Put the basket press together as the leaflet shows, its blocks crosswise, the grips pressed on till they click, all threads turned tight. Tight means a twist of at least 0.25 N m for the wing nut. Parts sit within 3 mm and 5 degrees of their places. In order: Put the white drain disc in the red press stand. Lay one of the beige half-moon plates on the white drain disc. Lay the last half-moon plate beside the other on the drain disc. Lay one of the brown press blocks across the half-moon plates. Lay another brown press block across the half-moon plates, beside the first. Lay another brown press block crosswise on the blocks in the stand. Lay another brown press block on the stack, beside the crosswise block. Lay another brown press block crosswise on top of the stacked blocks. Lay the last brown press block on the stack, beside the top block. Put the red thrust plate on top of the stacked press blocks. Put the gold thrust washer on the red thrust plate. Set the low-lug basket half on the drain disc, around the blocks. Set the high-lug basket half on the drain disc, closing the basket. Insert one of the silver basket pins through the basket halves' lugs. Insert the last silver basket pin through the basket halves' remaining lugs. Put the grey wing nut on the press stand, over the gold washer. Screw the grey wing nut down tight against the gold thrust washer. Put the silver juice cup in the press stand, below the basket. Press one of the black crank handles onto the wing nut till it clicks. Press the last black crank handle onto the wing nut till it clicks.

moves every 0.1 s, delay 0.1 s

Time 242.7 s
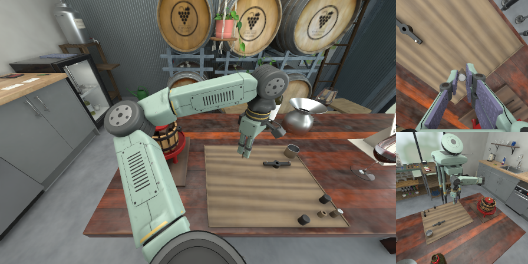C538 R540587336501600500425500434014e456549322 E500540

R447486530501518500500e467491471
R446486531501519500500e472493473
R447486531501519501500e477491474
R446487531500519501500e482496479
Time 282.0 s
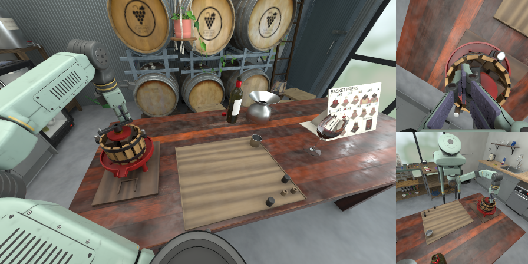C538 R424576366495598518567517428000e419543270 E500540

R522501464501491498500
R508500459500491498500
R493500458500491497500
R479500463500491497500
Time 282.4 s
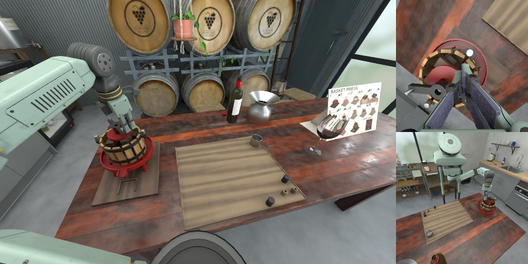C538 R432576351495598519577516438000e418541256 E500540

R467501473500491497500
R460501486499491498500
R457501501499491498500
R462500516500491498500
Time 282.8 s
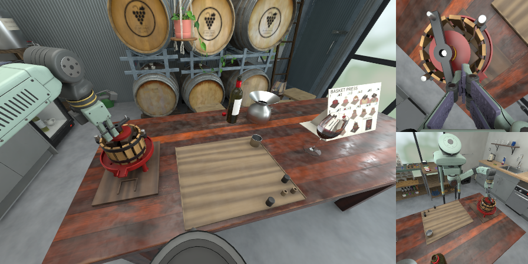C538 R418576342496598519585514449000e417543244 E500540

R469500529500491499500
R480501537500491499500
R495501542501491499500
R510500541501491499500
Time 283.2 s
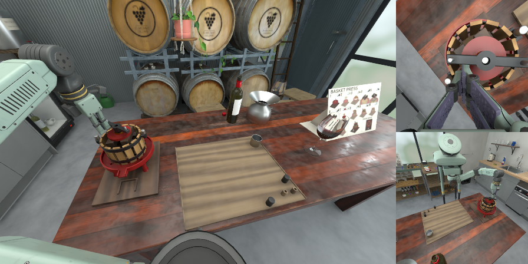C538 R406576354497598518591510461000e417543255 E500540

R524500535501491500500
R535500525501490500500
R542500512501491499500e504497509
R541500496501491498500e497505498
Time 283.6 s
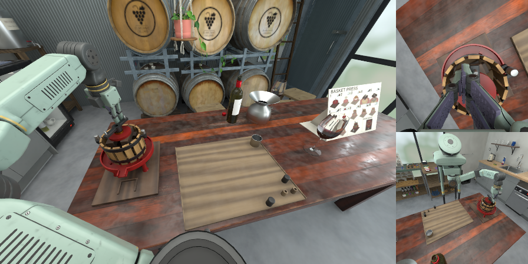C539 R417576367495598518596509474000e420541269 E500540

R539501482501491498500e494505486
R528500470501491498500
R517500460500491498500
R502500458500491498500
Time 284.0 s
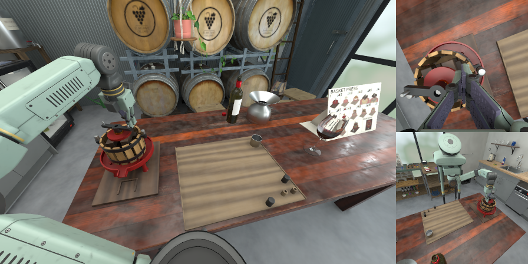C538 R432577358495598519599508487000e418542263 E500540

R487500460500491497500
R480500468500492497500
R486500483
hold
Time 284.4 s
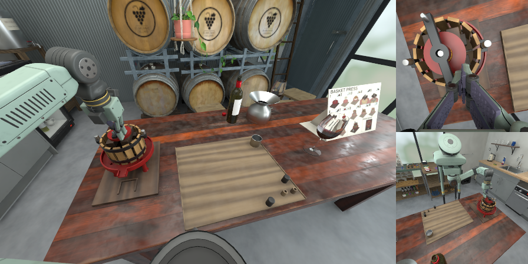C538 R427577343495598519600505499000e417543247 E500540

hold
hold
R501486501
R501474503499499500516e503493512
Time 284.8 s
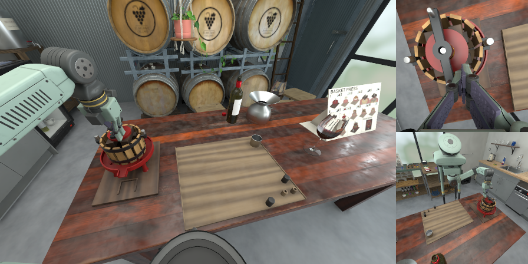C538 R427576343496598519600504499000e417543246 E500540

R497476509496496499500e504493522
R491488515493493498532e503497532
R488496518492491498500e504498535
R487500518492490498540e505500535
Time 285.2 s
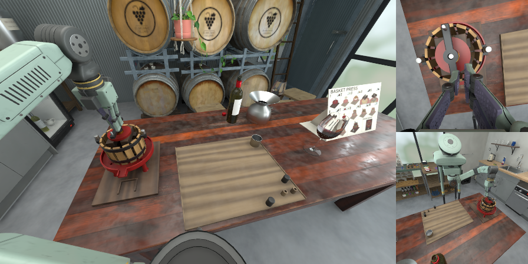C538 R424568348497599512600502506012e418541255 E500540

R488502517492490498500e506501534
R489506516492491498500
R492513511495494499500
R496518505
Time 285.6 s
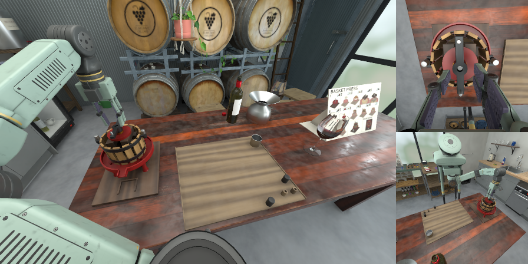C538 R419569355500600500598500519047e420541269 E500540

R499518501
R500514500500500500472
R500508500
hold
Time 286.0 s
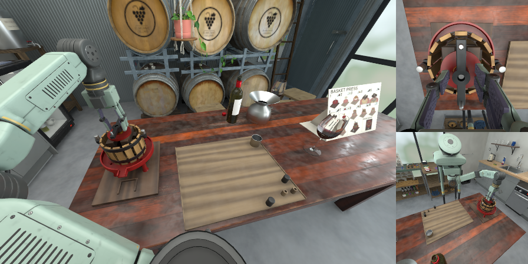C538 R419576355500600499598500520044e419544270 E500540

hold
hold
hold
hold
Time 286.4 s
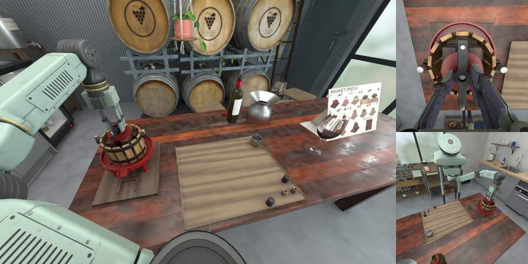C538 R419576355500600499598500520030e419544270 E500540

hold
hold
hold
R502500500500519500500
R502500500500537500500
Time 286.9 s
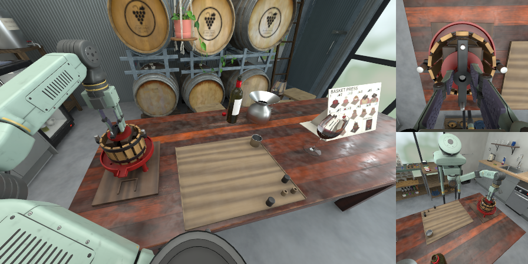C538 R418576355500600499598500520030e419544270 E500540

R502500500500546500500
R501500500500546499500e501497499
R501500500500547499500
R501500500500544499500
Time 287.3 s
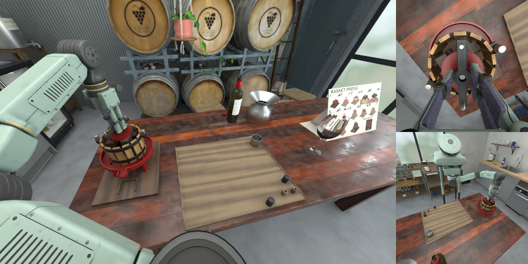C538 R419576355499600500592500462029e419545270 E500540

R501500500500536500500
R501500500500526500500
R501500500500520500500e500499499
R501500500500520500500e503490496
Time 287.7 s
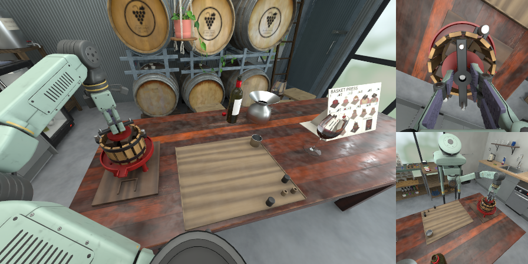C538 R419576355499600500561500420029e418547271 E500540

R501500500500520500500
R501500500500520500500
R501500500500521499500
R500500500500521499500
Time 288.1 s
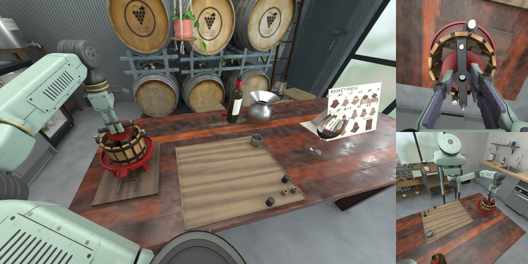C538 R419576355499600500535500406029e419545270 E500540

R500500500500521500500
R500500500500521500500
R500500500500521500500
R500500500500519500500e501497498
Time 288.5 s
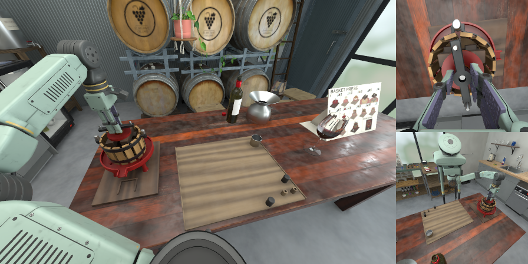C538 R419576355500600500506500400029e418547271 E500540

R499500500500512500500
hold
hold
R499500500501498500513
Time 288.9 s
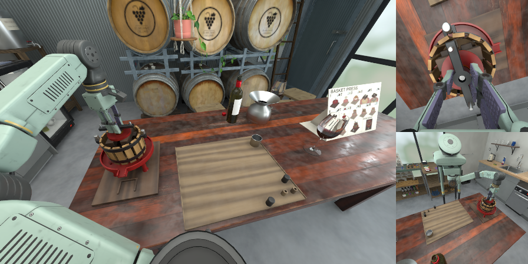C538 R419576355500600499488499401029e418546270 E500540

R499497500501495500500
R499484500500491500500
R503471501500490500500
R520471504500493501500
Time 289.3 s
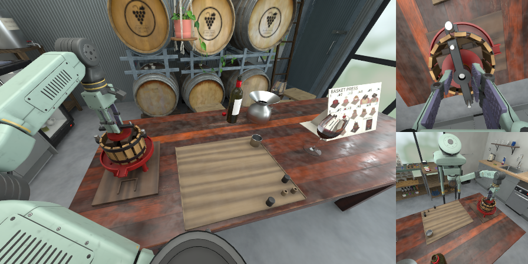C538 R419573355500600500496500400039e419544270 E500540

R539479507
R552490510500500500500
R560498511500501499500
R561507511
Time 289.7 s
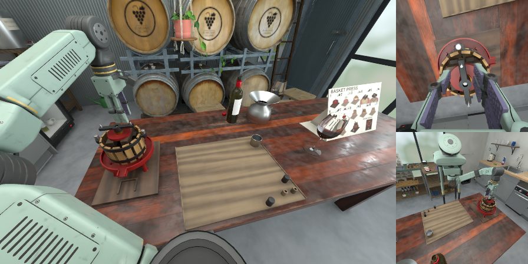C538 R433564358499600500502500400042e423538275 E500540

R561513511500501500500e510495519
R560517511
R560518511
R560519511500501499500
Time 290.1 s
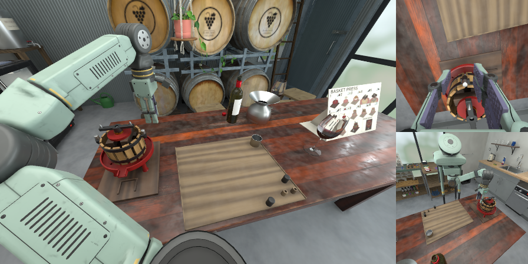C538 R458569363499600500500500400042e427536283 E500540

R559519511500501499508
R559519511
R558519511500501499522
R560519511
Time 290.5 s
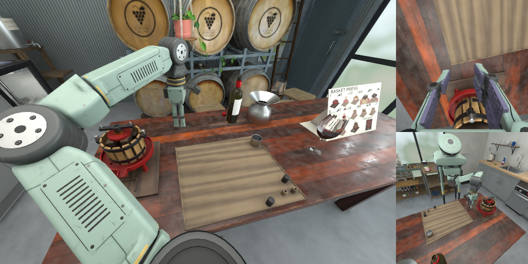C538 R483577368499600500500500400047e434537295 E500540

R559519511500500500516e526513537
R560519512e529517538
R559519512500501499500
R559519511
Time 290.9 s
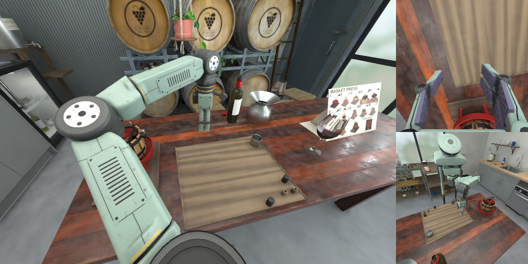C538 R509585373499600499499499400070e446541311 E500540

R558518510501501500500
R558519511
R558519511
R558519511501501499500
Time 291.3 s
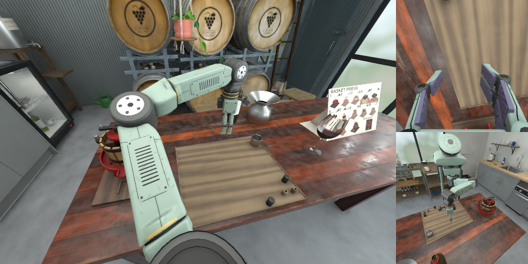C538 R534593377499600499497499400070e463544324 E500540

R558518511
R559518511
R556518511
R551516510501501500500
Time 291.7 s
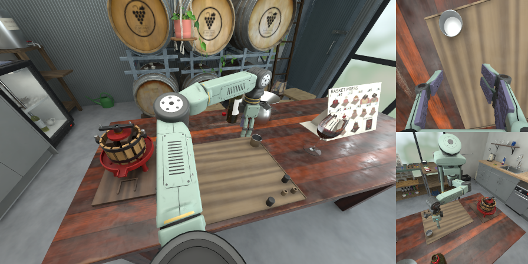C538 R559601382499600499497499400070e484549333 E500540

R545515509
R532510507
R519506505
R508502503
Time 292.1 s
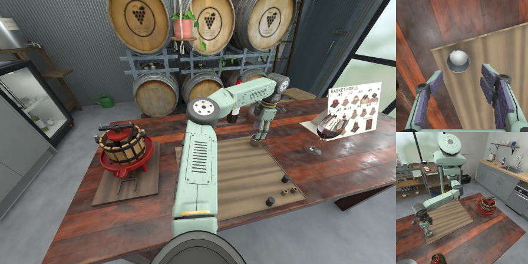C538 R578607385499600499496499400070e504554336 E500540

R503501502
R500500501
hold
hold
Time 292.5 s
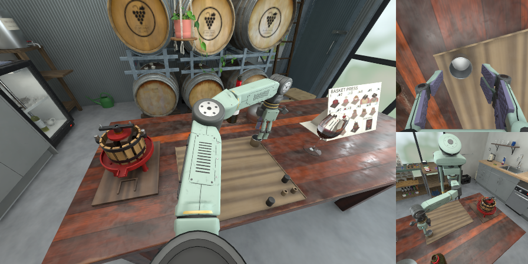C538 R580608386499600500496500400070e506554336 E500540

hold
hold
R499499500
hold
hold
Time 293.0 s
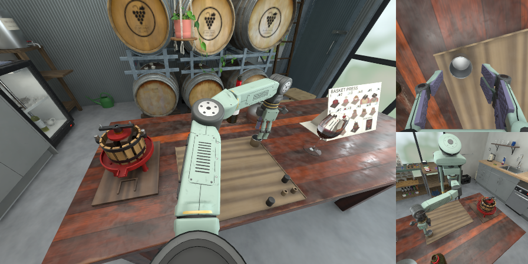C538 R580607386499600500496500400070e506554336 E500540

hold
R500514502
R499527503500501499500
R499530502
R499524501
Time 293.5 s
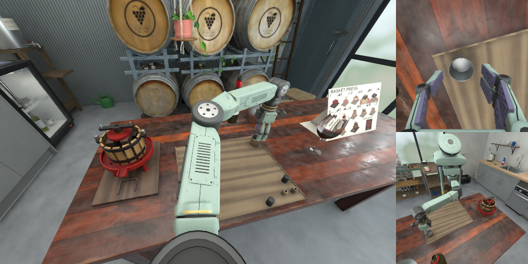C538 R580613387500600500495500400070e505557336 E500540

R501516500500500500500
R500511500
R500505500
hold
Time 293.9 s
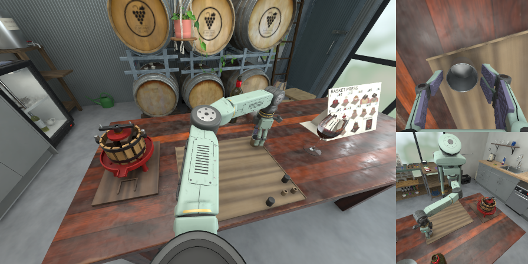C538 R580621387500600500495500400070e504561337 E500540

hold
R500500500500500500471
hold
hold
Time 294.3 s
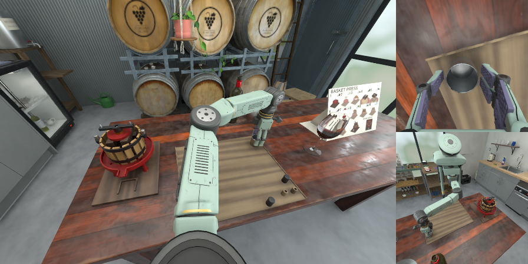C538 R580621387500600500495500400065e504561337 E500540

hold
hold
hold
hold
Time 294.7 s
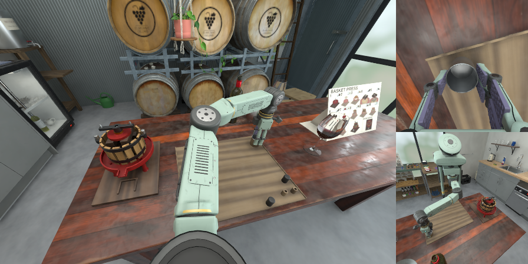C538 R580621387500600500495500400051e504561337 E500540

hold
hold
hold
R498484499
R492469496500502500500
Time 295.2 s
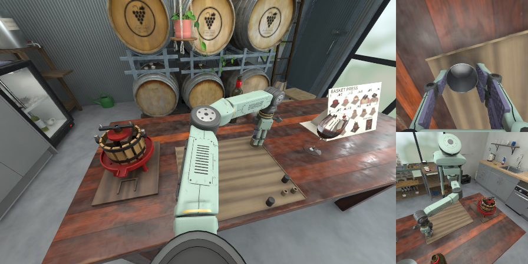C538 R580621387500600500495500400051e504561337 E500540

R473471487500507500500
R454484478500512500500
R444493473499514500500
R443494471499514500500
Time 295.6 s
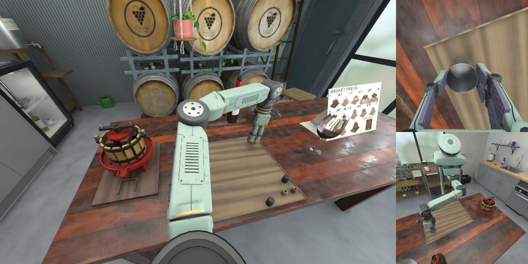C538 R569611382500600501486501401051e491554336 E500540

R443494471499514501500
R443495472499514501500
R444495472498514500500
R442494471498514500500
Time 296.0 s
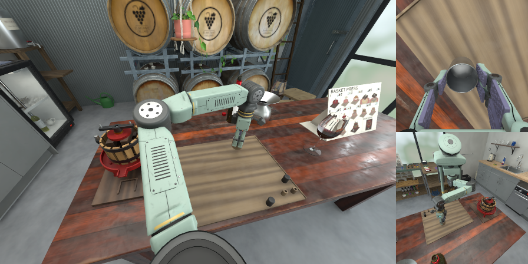C538 R546609370500600501466501406051e465551328 E500540

R443494471499514501500
R444495472499514501500
R443495472499514500500
R443494472499514500500
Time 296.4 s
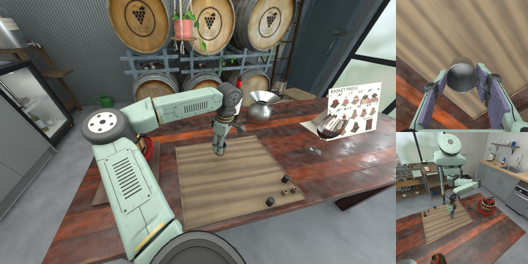C538 R522606358500600501447501415051e443551313 E500540

R444494472499515501500
R443495471499515501500
R443495472499514500500
R442494472499514500500e470504441
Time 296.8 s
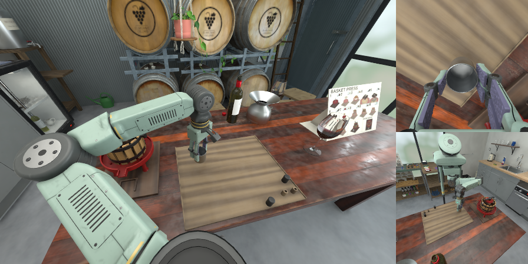C538 R498604345500600501431501428051e425555293 E500540

R443494472499514501500e477495438
R444494472499514501500e483492436
R443495471499514500500e487495433
R442494472500514500500e493495434
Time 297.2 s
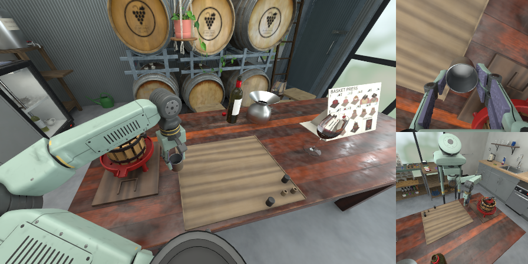C538 R474602333500600500417500443051e414556267 E500540

R444494473500514500500e498497439
R444495473500514501500e503496442
R444496472500514501500e506498447
R446498473500513501500e506505455
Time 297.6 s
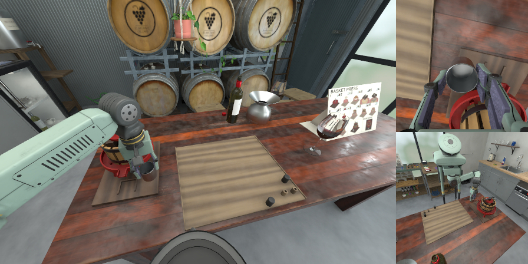C538 R450599321500600501408501462051e413555240 E500540

R455506478499511500500
R468515484499508500500
R479516490500505501500
R487511494500503501500
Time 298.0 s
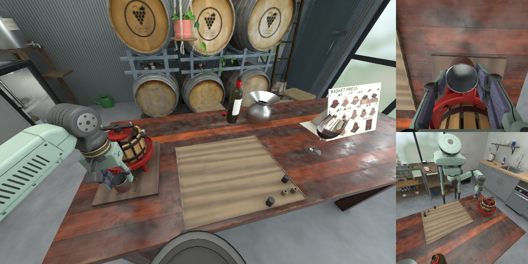C538 R431602311501600500403501478051e415560224 E500540

R494505497
hold
hold
hold
